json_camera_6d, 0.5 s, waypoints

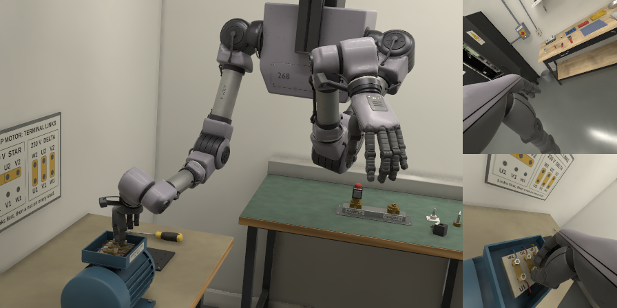R -308 237 1597, -8 96 26, -36 -27 89, 13, tips 15 33 125, 22 61 125, 5 61 125, -11 40 66, -27 37 60. L 249 23 1095, -7 96 25, -24 -27 93, 96, tips 15 12 123, 26 -105 124, 5 -106 125, -16 -106 122, -40 -102 103. Base. Camera 883, 7 -96 -26
{"right": {"position": [-0.308, 0.237, 1.597], "rotation": [-0.931, 0.026, -0.364, -0.357, -0.269, 0.895], "gripper": 0.013, "thumb": [0.015, 0.033, 0.125], "index": [0.022, 0.061, 0.125], "middle": [0.005, 0.061, 0.125], "ring": [-0.011, 0.040, 0.066], "little": [-0.027, 0.037, 0.060]}, "left": {"position": [0.249, 0.023, 1.095], "rotation": [-0.969, -0.010, -0.247, -0.236, -0.265, 0.935], "gripper": 0.096, "thumb": [0.015, 0.012, 0.123], "index": [0.026, -0.105, 0.124], "middle": [0.005, -0.106, 0.125], "ring": [-0.016, -0.106, 0.122], "little": [-0.040, -0.102, 0.103]}, "base": [0.000, 0.000, 0.000]}

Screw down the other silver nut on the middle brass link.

{"right": {"position": [-0.306, 0.235, 1.596], "rotation": [-0.381, 0.207, -0.901, -0.921, -0.164, 0.352], "gripper": 0.014, "thumb": [0.015, 0.033, 0.125], "index": [0.021, 0.061, 0.125], "middle": [0.005, 0.061, 0.125], "ring": [-0.012, 0.040, 0.066], "little": [-0.027, 0.037, 0.059]}, "left": {"position": [0.249, 0.023, 1.096], "rotation": [-0.969, -0.010, -0.247, -0.236, -0.265, 0.935], "gripper": 0.096, "thumb": [0.015, 0.012, 0.123], "index": [0.026, -0.105, 0.124], "middle": [0.005, -0.106, 0.125], "ring": [-0.016, -0.106, 0.122], "little": [-0.040, -0.102, 0.103]}, "base": [0.000, 0.000, 0.000]}
